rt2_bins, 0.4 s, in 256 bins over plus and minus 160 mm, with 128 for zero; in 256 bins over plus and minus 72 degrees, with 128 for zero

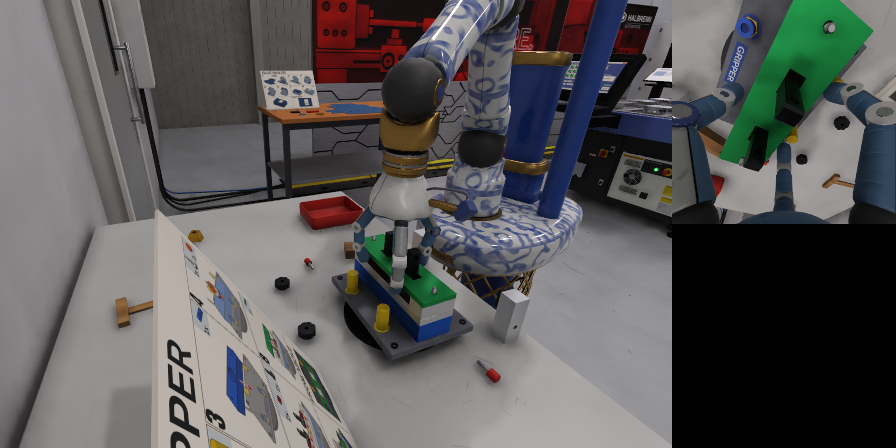R 526 126 103, 0 -1 -100, 96 -29 0, 87, tips 0 -51 147, 44 26 147, -45 26 147. Base. Camera 899 411 394, -60 -67 -44, -75 66 2

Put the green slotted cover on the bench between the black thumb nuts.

0 128 128 128 128 128 128 139 128 136 128 121 124 128 135 124 128 128 128 128
